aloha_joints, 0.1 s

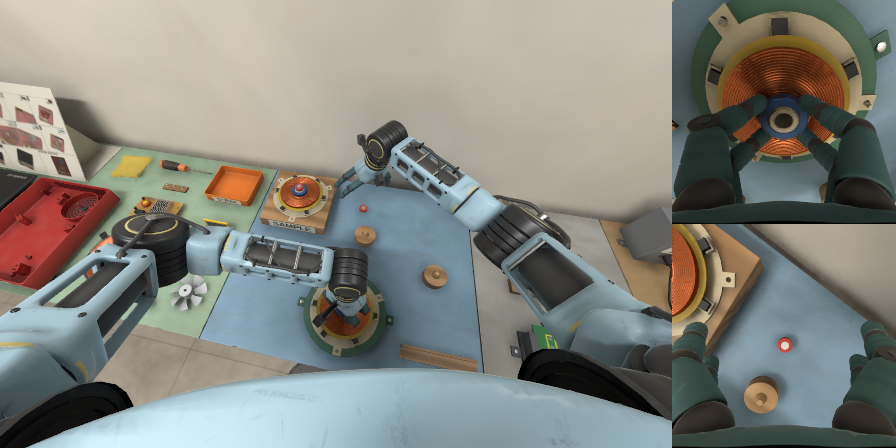R joints 53 19 -56 67 45 -73 107, 626 -119 115, 32 12 -94, 34 -94 0, 112, tips 19 -77 125, 19 77 125, -19 76 125, -19 -76 125. L joints 62 10 -104 105 58 -80 -38, 282 -38 50, 0 0 -100, 75 66 0, 28, tips 19 21 130, 19 -23 131, -19 -21 131, -19 21 130. Torso joints 785. Base. Head -4 57. Camera 125 -6 672, 54 -3 -84, -6 -100 0
[1.082, 0.183, -1.819, 1.828, 1.007, -1.396, -0.659, 0.25, 0.019, 0.021, 0.130, 0.019, -0.023, 0.131, -0.019, -0.021, 0.131, -0.019, 0.021, 0.130, 0.933, 0.339, -0.973, 1.170, 0.788, -1.282, 1.864, 1.00, 0.019, -0.077, 0.125, 0.019, 0.077, 0.125, -0.019, 0.076, 0.125, -0.019, -0.076, 0.125, 0.785, 0.000, 0.000, 0.000, -0.064, 0.995]

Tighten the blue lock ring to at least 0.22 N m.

[1.170, 0.158, -1.893, 1.828, 1.072, -1.327, -1.212, 0.12, 0.018, 0.005, 0.125, 0.019, 0.003, 0.120, -0.019, 0.003, 0.120, -0.019, -0.003, 0.121, 0.933, 0.339, -0.973, 1.171, 0.788, -1.282, 1.865, 1.00, 0.019, -0.077, 0.125, 0.019, 0.077, 0.124, -0.019, 0.077, 0.125, -0.019, -0.077, 0.125, 0.786, 0.000, 0.000, 0.000, -0.061, 0.996]
